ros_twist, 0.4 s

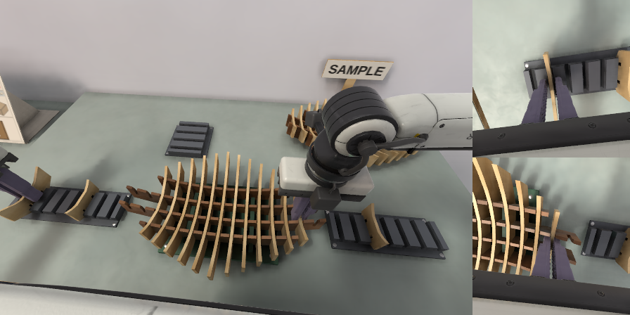R 325 -111 64, 0 0 -100, 0 -100 0, 5. L 324 527 43, 0 0 -100, 1 -100 0, 17. Base. Camera 145 7 470, 62 6 -78, 9 -100 0

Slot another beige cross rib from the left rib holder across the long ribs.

right_twist: {linear: {x: 0.000, y: 0.000, z: 0.000}, angular: {x: 0.00, y: 0.00, z: 0.00}}
right_gripper: {position: 0.017}
left_twist: {linear: {x: 0.000, y: 0.000, z: 0.002}, angular: {x: 0.00, y: 0.00, z: 0.00}}
left_gripper: {position: 0.000}
cmd_vel: {linear: {x: 0.000, y: 0.000}, angular: {z: 0.000}}
